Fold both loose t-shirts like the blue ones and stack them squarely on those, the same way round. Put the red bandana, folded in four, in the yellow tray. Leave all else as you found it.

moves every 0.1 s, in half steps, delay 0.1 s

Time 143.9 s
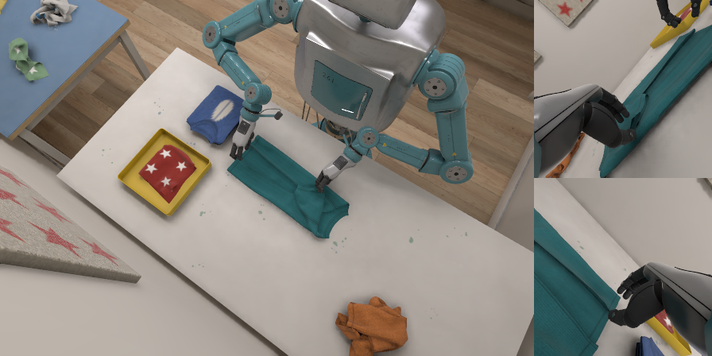C570 R469782376488598484449481416035t515522624i522572626m504572626e449741467 L541788346478594472573534559025t515473624i521433625m504433625e639754347

R497488495505498497500t500498500i500502500m500502500 L513480486510518486500t500501500
R498488494505496497500t500498500 L515480483508520487500t500502500i500498500m500498500
R498488494505496497500t500498500i500502500m500502500 L516480477506522488500t500501500m500499500
R497488495505496497500 L516478474508522490500t500501500m500499500
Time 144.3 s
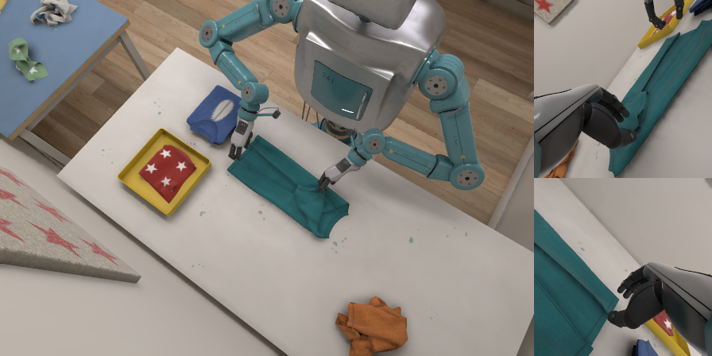C570 R469780375491599488451485414039t515520624i522574626m504574626e448739465 L544784344485597481584523550028t515475624i521432625m504431625e642745339

R497490495505496497500t500498500i500502499m500502499 L517476471508520490500
R497490495506498498500 L517478469506520488500t500501500i500499500m500499500
R498492494505498497500 L516480467508520490500
R498494494503498498500t500499500m500501500 L513480466506516491500t500501500m500499500
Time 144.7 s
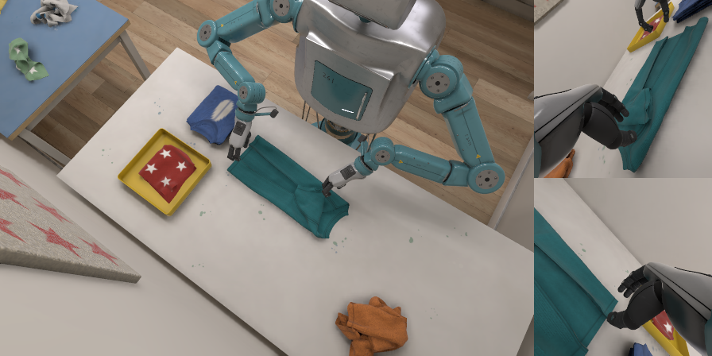C570 R468777374493599492452490413043t515518624i522576625m504576625e447738463 L548780338490599488592514537030t515476624i521430625m504431625e647733332

R498496497502498499500 L511484473505512494500
R499498498 L508488480504508495500
hold
L501498497500502500500
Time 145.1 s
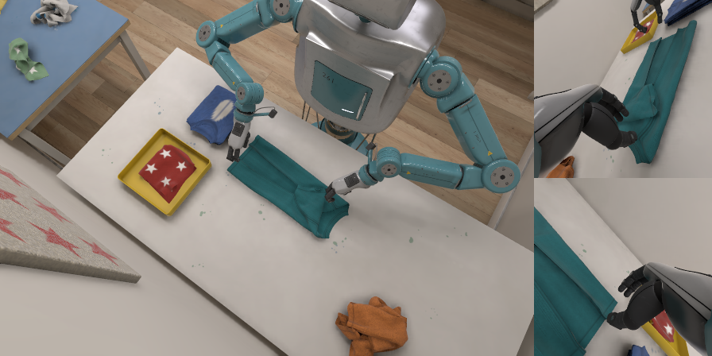C570 R468777373495600493453491412044t515517624i522576625m504576625e446738463 L550777333494599492595508530031t515476624i521430625m504430625e648727330

hold
hold
R507498500502496499500 L499502496502504499500
R515496497502492499500 L498500490502508499500t501501500i500499500m500499500
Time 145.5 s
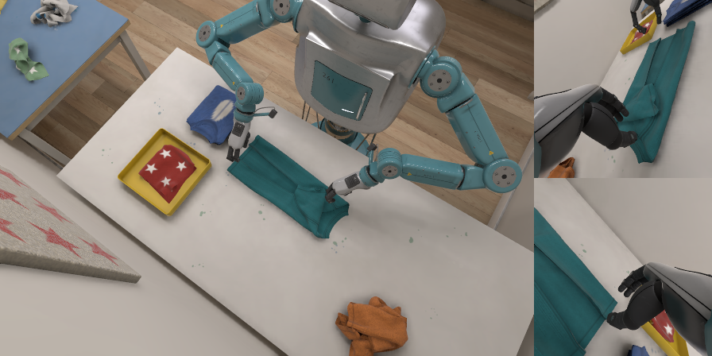C570 R468777373495600493453491412044t515517624i522576625m504576625e446738463 L550777333494599492595508529031t515476624i521430625m504430625e648727330

R524494496500488500500 L496500483502510499500
R531494496500484500500 L494500480503514501500
R538494495503480501500 L493500476503518501500t500501500
R546494492504478499500 L492500471503522501500t500501500i500499500m500499500
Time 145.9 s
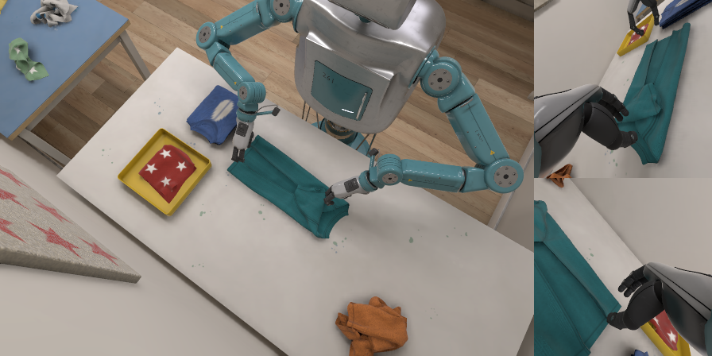C570 R474775372495600493462492408044t515517624i522576625m504576625e447738460 L549777329493600494598508520033t515477624i521429625m504429625e648725329

R554492490504474499500 L489500466504526499500
R560492488502470499500 L488500465506528501500t500502500i500499500m500499500
R561494487502468499500 L488500465506528501500i500499500m500499500
R563494486503468498500 L489500466504530499500i500499500m500499500
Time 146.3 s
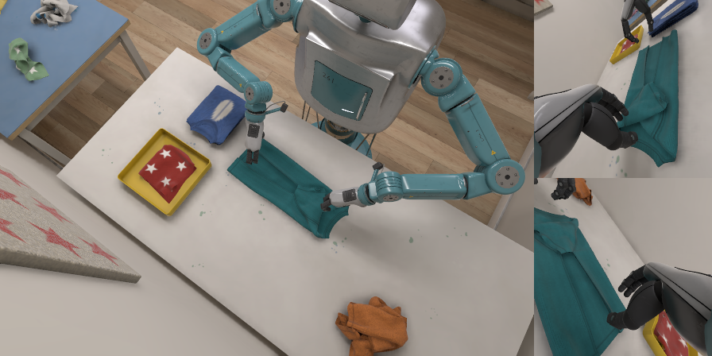C570 R485774370497600495482494402044t515517624i522576625m504576625e448740454 L547777322493600499600507502035t515478624i521428625m504428625e645722326

R563494483504468499500 L487500468504530499500i500499500
R562498481504468499500 L487500470506530501500t500501500i500499500m500499500
R560498478503468498500e510502452 L488500472506530501500i500499500m500499500
R561498475503468498500e511498449 L488498476504530499500t500502500i500499500m500499500
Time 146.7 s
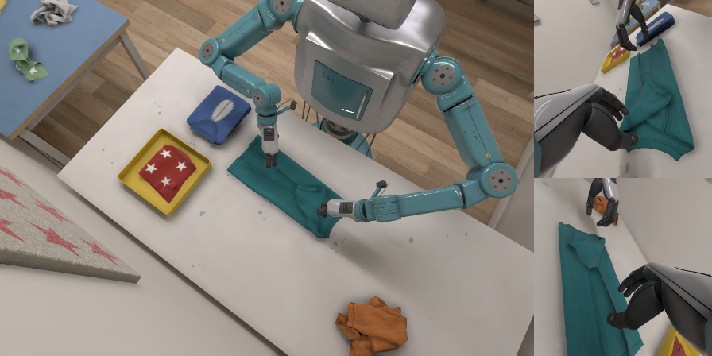C570 R499773367498600497505497400044t515517624i522576625m504576625e450742444 L544777316493600504598508480037t515479624i521427625m504427625e638723323

R558498472503468498500 L488500479504530499500i500499500m500499500
R557500470502468499500 L487500482503528501500i500499500m500499500
R556500468502468499500 L490502485501524502500e463502489
R555500464503468498500 L490502485498522501500i500499500m500499500
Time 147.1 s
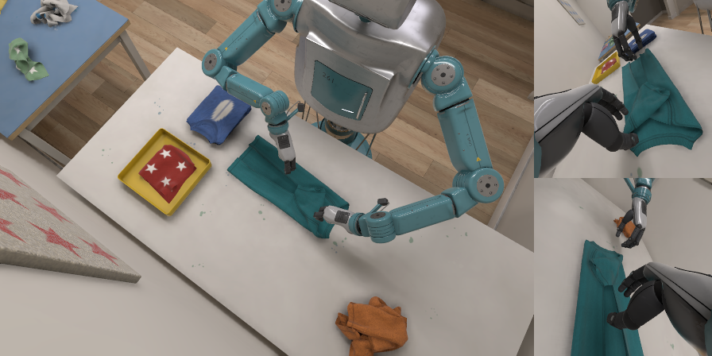C570 R511773361499600499529499404044t515517624i522576625m504576625e454742433 L542777312494599509591509460040t515481624i521426625m504426625e630725321

R554500462503468501500 L488502486498520501500
R553502461504468502500 L489506488498520501500t500501500
R555506460502470503500 L489506488498520501500
R555508457502470503500 L491508487498520501500i500499500m500499500
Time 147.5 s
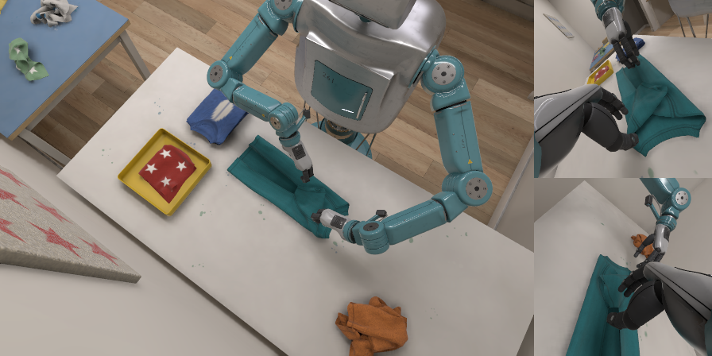C570 R523773353498600502550502414044t515517624i522576625m504576625e460740419 L540778309494599509584510447041t515481624i521425625m504425625e623726320

R555512457502468503500 L490508490498520501500
R556514458502468503500 L490510490498520501500t500501500
R556516458501468502500 L490510490498520501500
R558516457503468501500 L492510491498520501500
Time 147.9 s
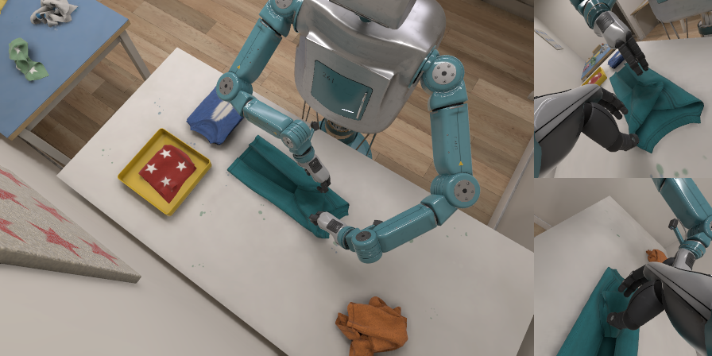C570 R535776344495600503569506428044t515517624i522576625m504576625e470738407 L538779306494599509575510435042t515482624i521424625m504424625e615727319

R557518456504470502500 L491512494498518501500
R557520456502470503500e560474446 L492514496498518501500t500501500i500499500m500499500
R553520461501472502500e553466451 L493512497498518501500
R545518464501476502500e551464455 L494510499498516501500
